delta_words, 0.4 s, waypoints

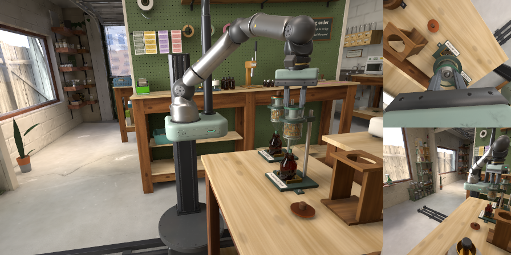R 308 143 651, 1 100 0, -85 0 53, 29. Base. Camera 394, -1 27 96, 100 5 0

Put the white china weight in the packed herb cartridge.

R up 4 cw 1 close 3 B500500500
